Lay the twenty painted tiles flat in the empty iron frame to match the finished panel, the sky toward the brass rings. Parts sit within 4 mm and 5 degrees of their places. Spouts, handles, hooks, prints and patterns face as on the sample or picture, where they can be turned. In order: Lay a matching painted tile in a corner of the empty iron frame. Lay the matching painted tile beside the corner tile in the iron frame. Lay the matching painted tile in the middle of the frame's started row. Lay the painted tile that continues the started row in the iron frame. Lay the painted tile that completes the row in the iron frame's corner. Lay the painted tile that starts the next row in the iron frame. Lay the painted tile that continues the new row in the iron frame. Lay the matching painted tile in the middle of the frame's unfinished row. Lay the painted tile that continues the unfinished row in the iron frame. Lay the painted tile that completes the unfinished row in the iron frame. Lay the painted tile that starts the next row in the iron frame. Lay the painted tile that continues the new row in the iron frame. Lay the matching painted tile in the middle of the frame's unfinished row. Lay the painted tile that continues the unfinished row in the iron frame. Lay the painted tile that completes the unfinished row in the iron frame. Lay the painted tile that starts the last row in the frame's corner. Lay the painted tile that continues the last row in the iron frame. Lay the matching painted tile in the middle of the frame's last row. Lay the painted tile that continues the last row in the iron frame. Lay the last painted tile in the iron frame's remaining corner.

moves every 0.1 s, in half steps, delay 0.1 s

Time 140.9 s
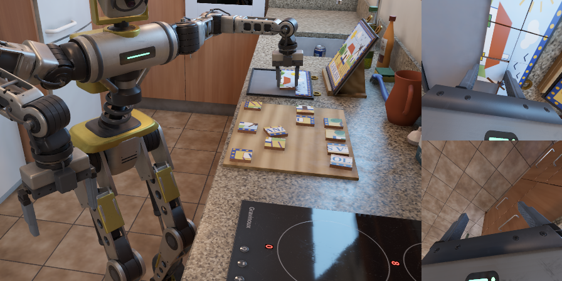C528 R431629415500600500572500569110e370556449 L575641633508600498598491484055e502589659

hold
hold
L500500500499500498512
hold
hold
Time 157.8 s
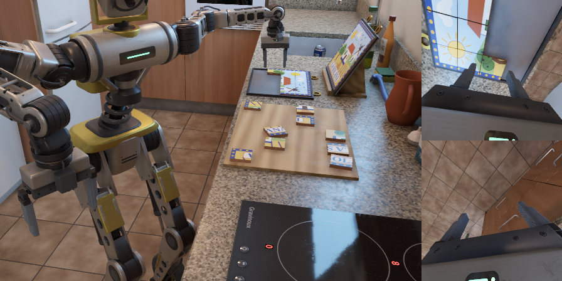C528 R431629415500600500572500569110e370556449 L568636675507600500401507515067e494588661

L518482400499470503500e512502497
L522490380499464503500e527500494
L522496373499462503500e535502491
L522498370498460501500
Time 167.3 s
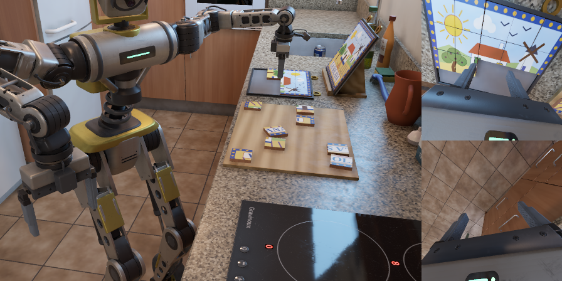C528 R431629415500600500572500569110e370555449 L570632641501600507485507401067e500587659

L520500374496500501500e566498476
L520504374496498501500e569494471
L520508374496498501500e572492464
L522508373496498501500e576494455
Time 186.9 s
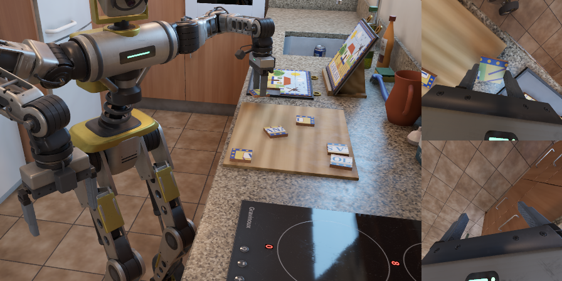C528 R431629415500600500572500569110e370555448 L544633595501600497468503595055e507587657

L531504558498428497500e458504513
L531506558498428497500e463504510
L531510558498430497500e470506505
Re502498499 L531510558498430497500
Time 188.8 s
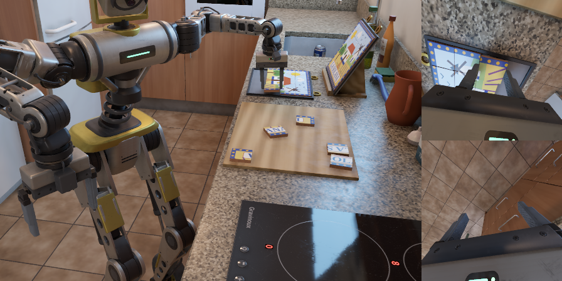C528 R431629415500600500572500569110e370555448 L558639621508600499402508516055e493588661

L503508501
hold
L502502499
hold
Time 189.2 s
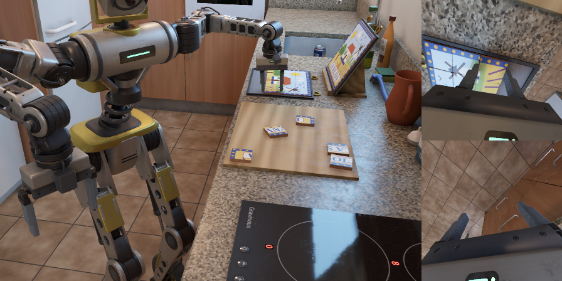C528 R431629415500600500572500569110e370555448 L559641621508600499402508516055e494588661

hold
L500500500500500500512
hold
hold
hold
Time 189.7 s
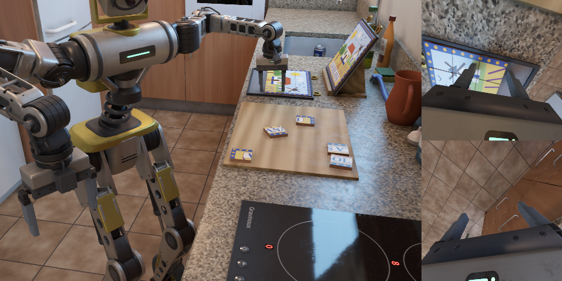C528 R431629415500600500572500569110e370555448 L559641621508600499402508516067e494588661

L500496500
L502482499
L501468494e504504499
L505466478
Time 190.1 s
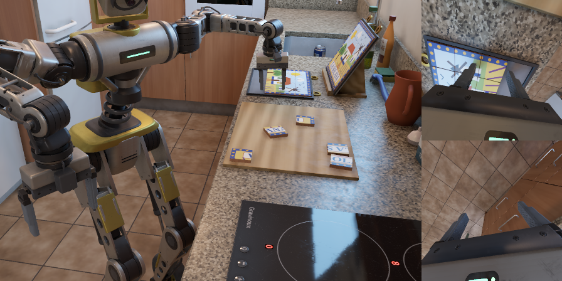C528 R431629415500600500572500569110e370555448 L559639621508600499402508516067e494587661

L512472456501500502500
L521480426501502504500
L528486400501502504500
L530492386501502504500e608496453
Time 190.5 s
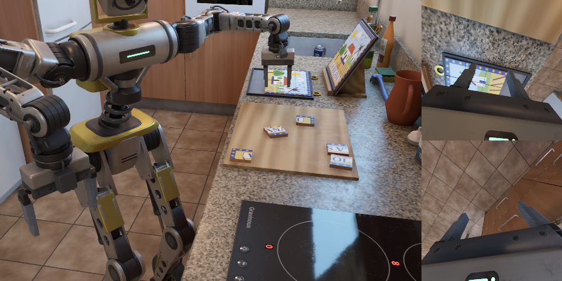C528 R431629415500600500572500569110e370555448 L562633608507600499402507516067e503586658

L529500385
L529504385499500503500
L529508385501502504500
L529510385501502504500
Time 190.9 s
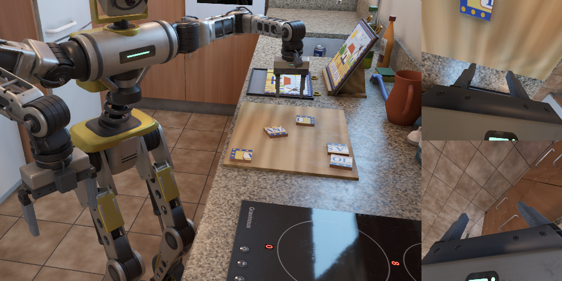C528 R431629415500600500572500569110e370555448 L569633582503600500402503517067e527584646

L530512389499502503500
L525510404499502503500
L519510423
L513508451498500501500
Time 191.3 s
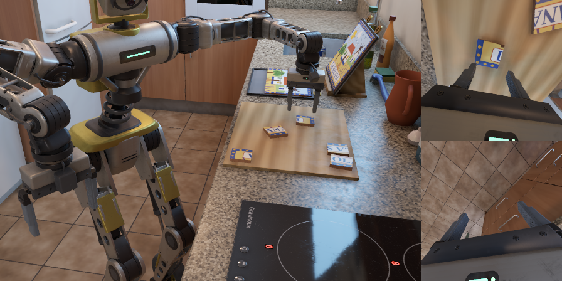C528 R431629415500600500572500569110e370555448 L575636560500600501402500518067e544583627

L508504476
hold
L500500500
hold
L500500500
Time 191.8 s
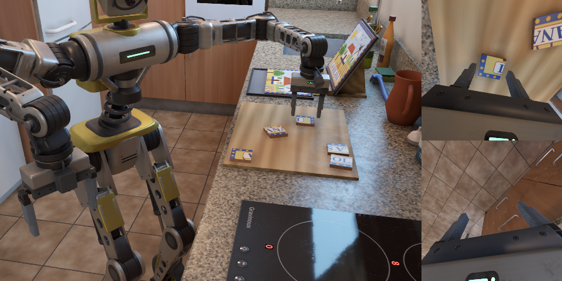C528 R431629415500600500572500569110e370555448 L576636554500600500402500518067e547583621

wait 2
L500510500500502500500
L503520501
L503520501
L500514500
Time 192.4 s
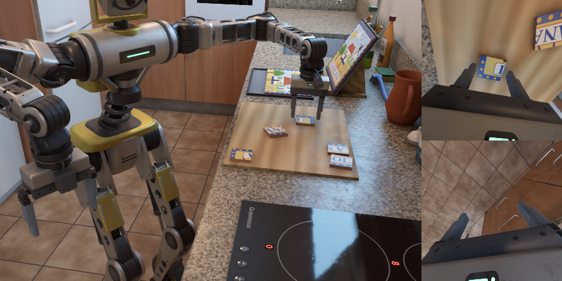C528 R431629415500600500572500569110e370555448 L576639555500600500402500519067e547584621

hold
L500502500
hold
hold
L500500500500500500481
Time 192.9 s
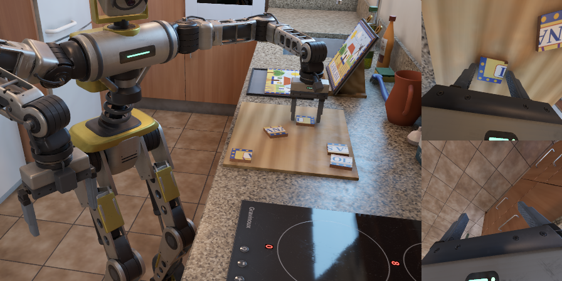C528 R431629415500600500572500569110e370555448 L576640554500600500402500519067e547584621

hold
hold
hold
L500492500
L500478500
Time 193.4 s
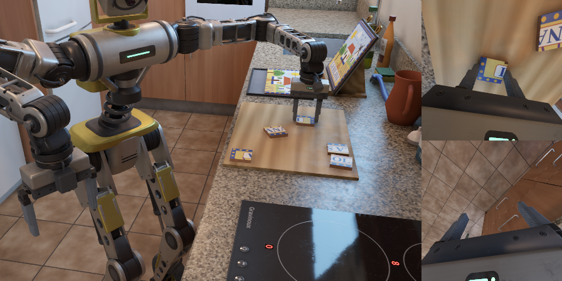C528 R431629415500600500572500569110e370555448 L576640554500600500402500519055e547584621

L499472506500498500504
L497472514500494500500
L493478540500486500500
L486486576500472500500
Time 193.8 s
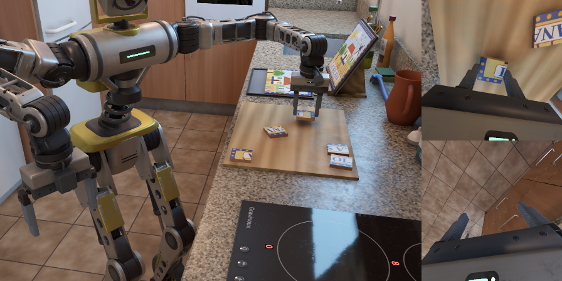C528 R431629415500600500572500569110e370555448 L576635556500600500401500517055e547583622

L480490604500462500500
L477494621500456500500
L476498626501454502500e417508588
Re498502501 L477500628501452502500e411514576
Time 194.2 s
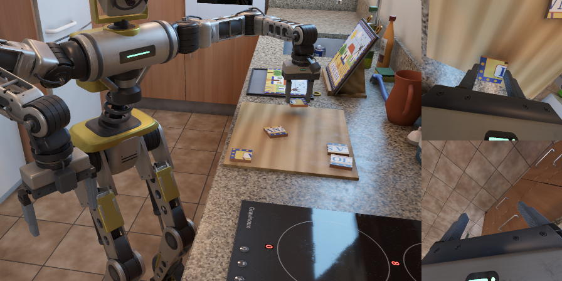C528 R431629415500600500572500569110e370555448 L572633577501600500400501490055e534583639

L477500628501452502500e407514566
L477500628500454500500e405510556
L477500628500454500500e406510546
L476500626501454502500e411508535
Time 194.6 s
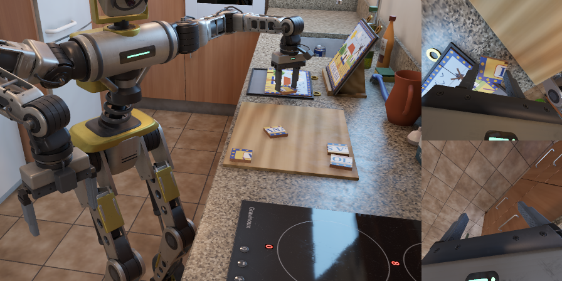C528 R431629415500600500572500569110e370555448 L567633606500600500411500455055e514586654

L476502626503452501500e417506526
L477504628503452501500e428502519
L477504628501454502500e437500513
L477506628500454500500e443500509
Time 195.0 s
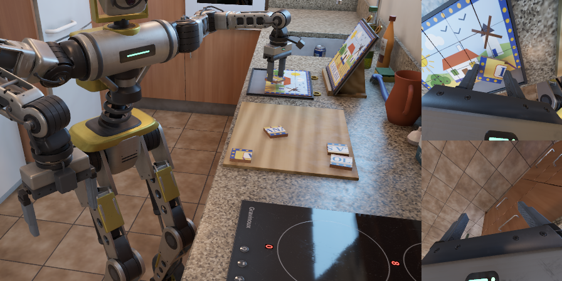C528 R431630415500600500572500569110e370555448 L562633634500600500433500426055e495587660

L477508628502454499500e453504505
L476510626503454501500
L480512614501458502500
L483512598500464500500
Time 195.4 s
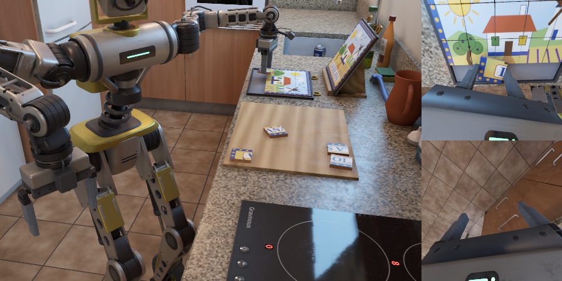C528 R431629415500600500572500569110e370555449 L556635663499600500463500407055e485588662

L489510570502474499500
L494506538503486501500e502508499
L498502516e502510499
hold
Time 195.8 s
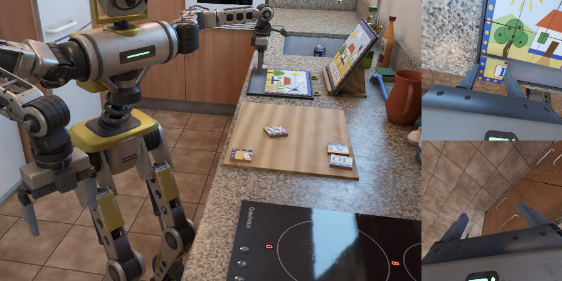C528 R431629415500600500572500569110e370555448 L553637679499600500483500401055e484588662

L502500499500500500500
hold
hold
hold
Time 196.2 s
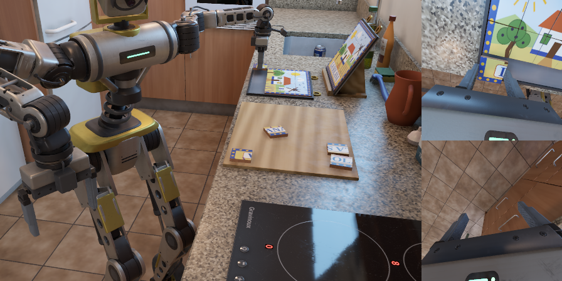C528 R431629415500600500572500569110e370555448 L553638680499600500484500401055e484588662

L502502496
L504504495502500499500
L503506498
L500506500
L500512500
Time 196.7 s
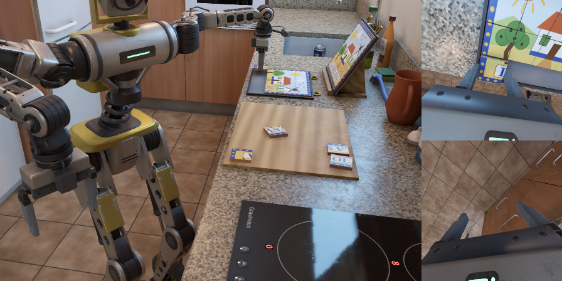C528 R431629415500600500572500569110e370555448 L554638679500600501484501401055e484589662

L500516500
L501512502
L501506502
L502502499
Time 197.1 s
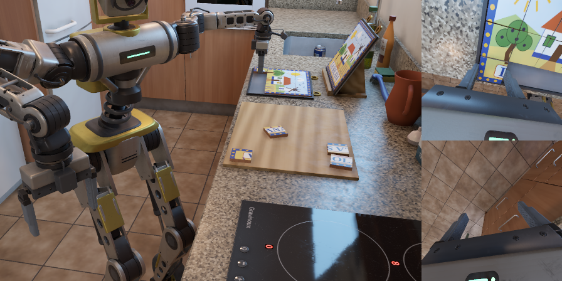C528 R431629415500600500572500569110e370555448 L554641679500600501484501401055e484589662

L502502499
hold
hold
hold
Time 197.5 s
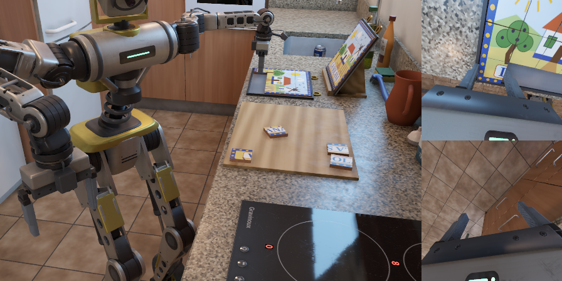C528 R431629415500600500572500569110e370555448 L554642679500600501484501401055e484590662

L500500500500500500512
hold
hold
hold
L500490500
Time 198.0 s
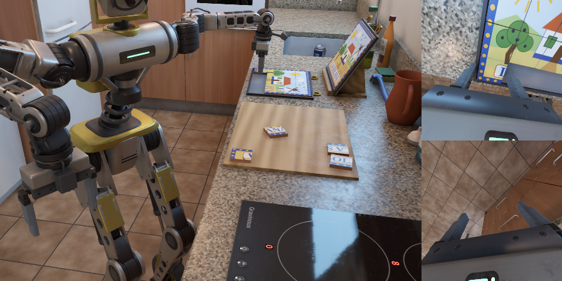C528 R431629415500600500572500569110e370555448 L554642679500600501484501401067e484590662

L500472500
L503464486500504500500
L507466464500510500500
L514474433500518500500
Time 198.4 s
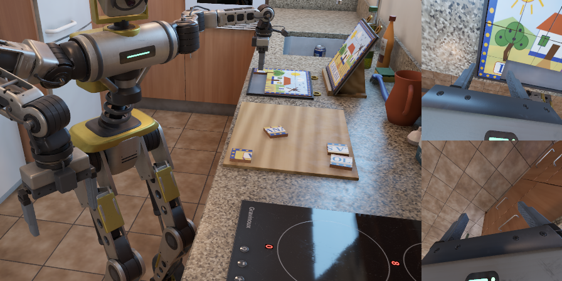C528 R431629415500600500572500569110e370555448 L555637678500600501482501402067e485587662

L520482403500526500500e512498499
L525488383498532501500e525506498
L525494375498532501500e534502497
L527498374500534500500e544498495
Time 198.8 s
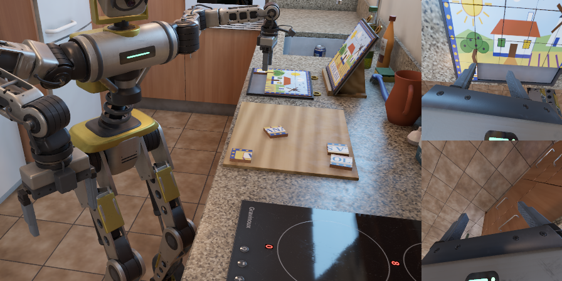C528 R431630415500600500572500569110e370555449 L559632658500600501464501407067e487587662

L527500374500534500500e558500490
L527500374498534501500e563500487
L525500375497534499500e575496479
L527500374497534499500e579498471
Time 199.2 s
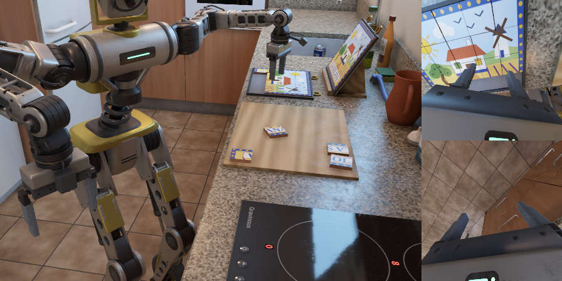C528 R431629415500600500572500569110e370556449 L564632630500600501441501419067e500586659

L526500373498534501500e590498462
L527500374500534500500
L525502375500532500500
L527500374497532499500
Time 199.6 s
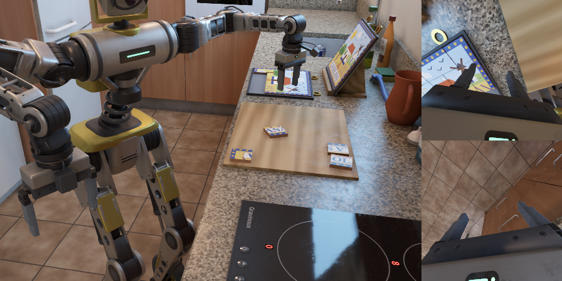C528 R431630415500600500572500569110e370555448 L570632602500600501422501437067e519585651

L525500375497534499500
L525500375500534500500
L527500374500534500500
L527500374499534498500
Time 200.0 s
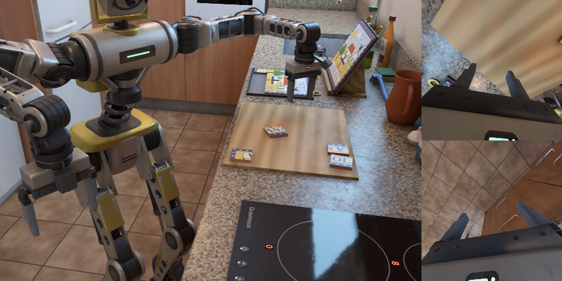C528 R431629415500600500572500569110e370555448 L576632574500600501409500459067e538583634

L526502373499534498500
Re500502500 L526504373499534498500e548494387
L525508375500534500500e537494382
L525508375500534500500e524494381
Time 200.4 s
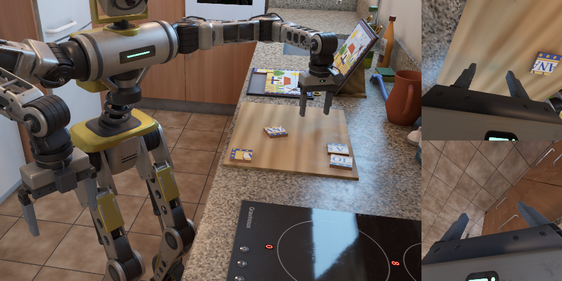C528 R431630415500600500572500569110e370555448 L582633545500600501401500484067e551583610

L525510375499534498500
L525510385499530498500
L521512405499526498500
L515508432497518499500
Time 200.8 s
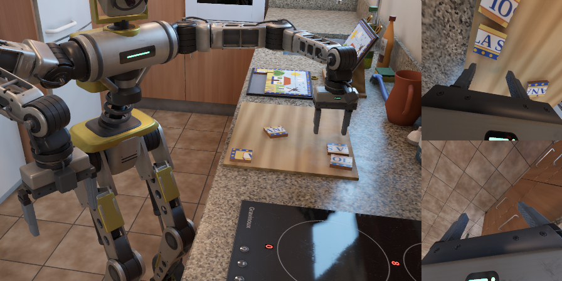C528 R431629415500600500572500569110e370555448 L587635518500600501400500509067e555582582

L509506463497510499500
L507504486499504498500
hold
L502500499500500500500
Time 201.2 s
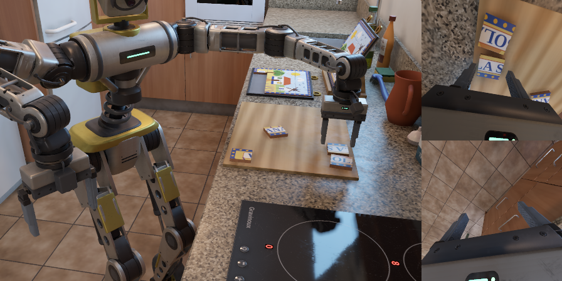C528 R431629415500600500572500569110e370555448 L589636508500600500402500519067e553583571

hold
hold
hold
L502508503
L504518502
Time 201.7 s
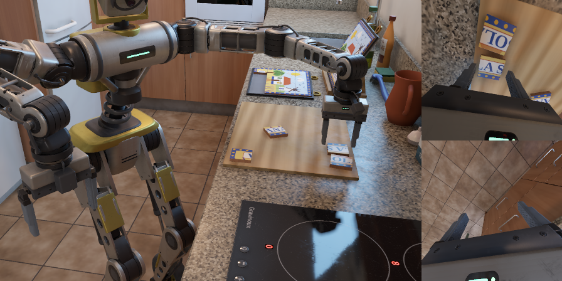C528 R431629415500600500572500569110e370555448 L589636508500600500402500519067e553583570

L504520502
L501516502
hold
L500502500
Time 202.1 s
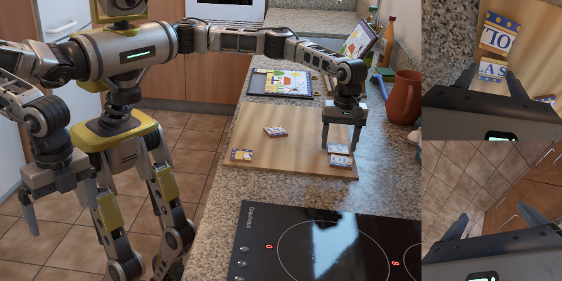C528 R431629415500600500572500569110e370555448 L590640508500600500402500519067e553584570

hold
hold
L500500500500500500481
hold
hold
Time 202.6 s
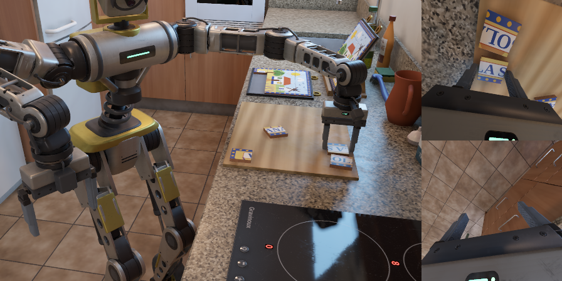C528 R431629415500600500572500569110e370555448 L590640508500600500402500519055e553585570

hold
L500492500
L500478500
L498470504500498500504
L494472513500496500500
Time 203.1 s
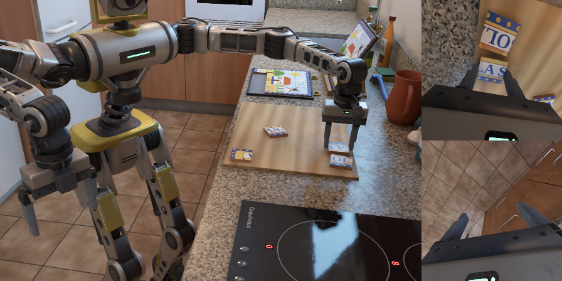C528 R431629415500600500572500569110e370555448 L590638508500600500402500519055e553584570

L491480537500488500500
L484484570500478500500
L476490598499472498500
L471494612499468498500
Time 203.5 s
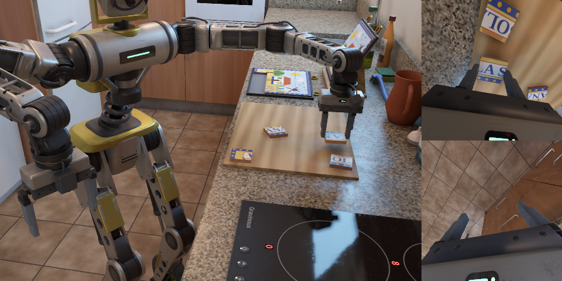C528 R431630415500600500572500569110e370555448 L588634517501600500400501509055e555582581

L470498618500466500500
L470500621501464502500
L470502621503464501500
L470500621502464499500
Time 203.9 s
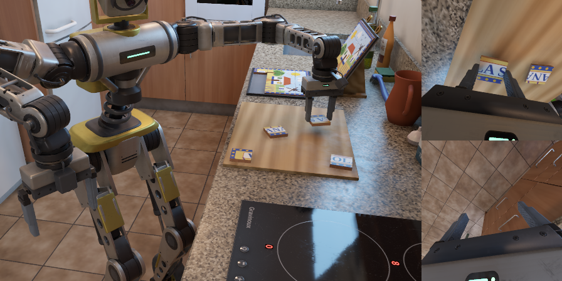C528 R431629415500600500572500569110e370555448 L581633543502600500401502484055e552582609

L470500621502464499500
L470500621500466500500
L471500620501466502500
L471500620503464501500
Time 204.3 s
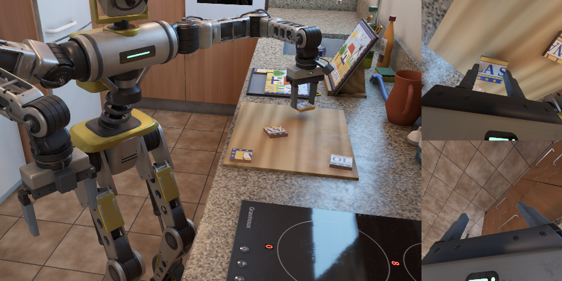C528 R431629415500600500572500569110e370555448 L575633569503600501409503458055e540583633

Re498500501 L470500621502464499500e414510576
L468500619502466499500e410516567
L470502618502466499500
L471500620503464501500
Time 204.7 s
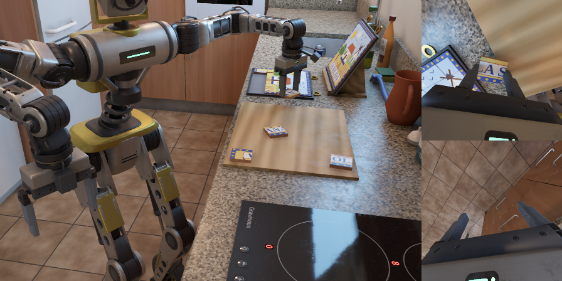C528 R431629415500600500572500569110e370555448 L568633596503600502424504435055e521585650

L471500620503464501500
L470502618502466499500e412506530
L470504618502466499500e412512522
L468506619503466501500e423508515
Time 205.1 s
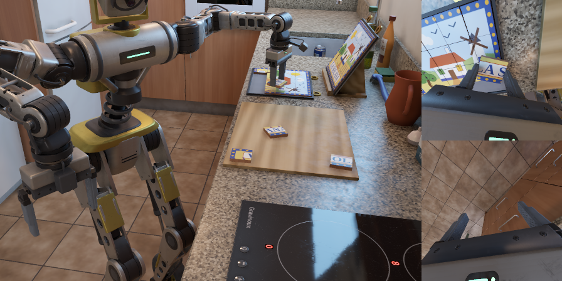C528 R431630415500600500572500569110e370556449 L562633623503600504444505417055e500586659

L470510618503466501500e432500509
L470510618502466499500e438504505
L473508609502468499500e449498503
L477512592503472501500e467502500
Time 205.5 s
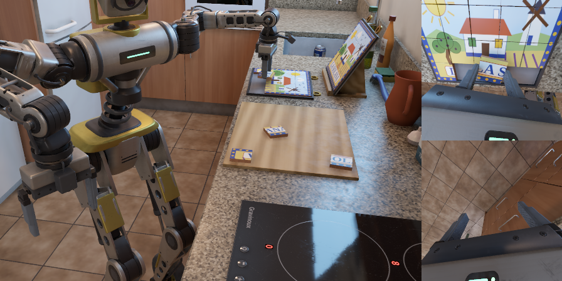C528 R431629415500600500572500569110e370555448 L555635649502600505468506405055e484588662

L484508563503480501500
L490504535502490499500
L496504515
hold
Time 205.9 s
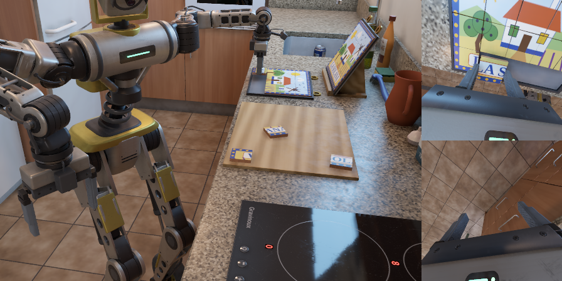C528 R431629415500600500572500569110e370555448 L551637664501600507483507402055e478588662

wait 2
L500498500
hold
L500500500500498500500
hold
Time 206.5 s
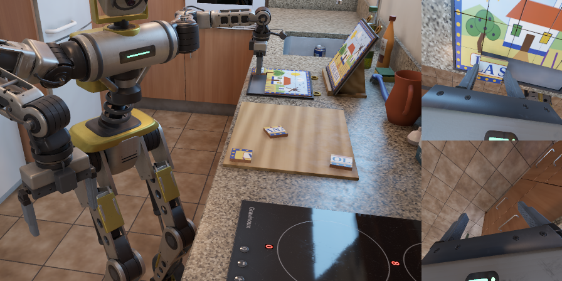C528 R431629415500600500572500569110e370555448 L551637665501600507483507402055e478588662

hold
L504502499501500502500
L506504498
L504506499
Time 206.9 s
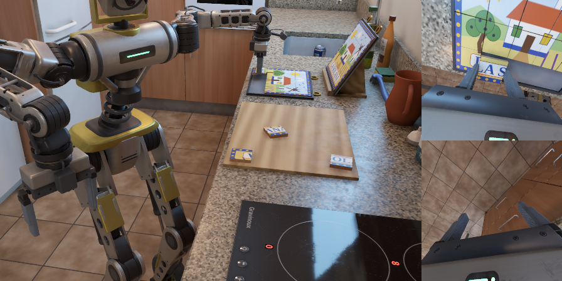C528 R431629415500600500572500569110e370555448 L551637665500600507484507402055e479588662

L500506500
L500510500
L500516500
L501514502
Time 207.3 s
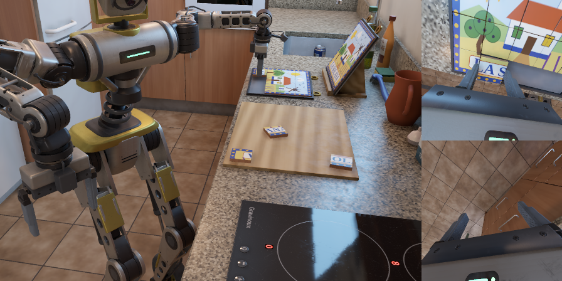C528 R431629415500600500572500569110e370555448 L552640665500600507484507402055e479588662

L502508503
hold
hold
hold
L500500500500500500512
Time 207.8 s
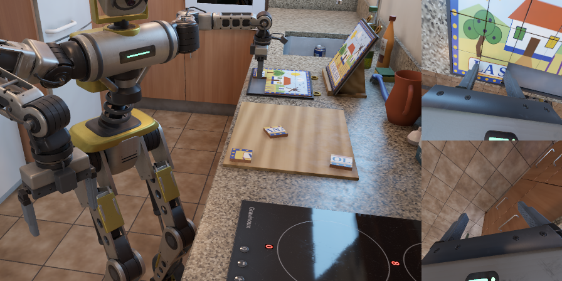C528 R431629415500600500572500569110e370555448 L552641665500600507484507402055e479588662

hold
hold
hold
L500490500
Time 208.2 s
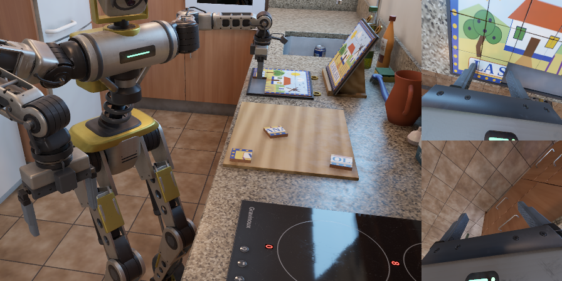C528 R431629415500600500572500569110e370555448 L552641665500600507484507402067e479588662

L500474500
L503466486
L507468464500502500500e510494501
L515476432e522500500
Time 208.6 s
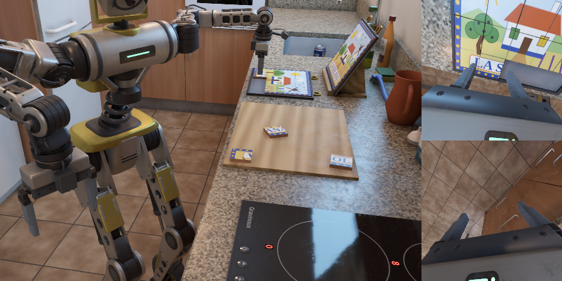C528 R431629415500600500572500569110e370555448 L552636663501600507484507402067e480587662

L520482400500502500500e538498499
L526488380498502501500e551502497
L526494373498502501500e563502494
L528500371497504499500e578496487
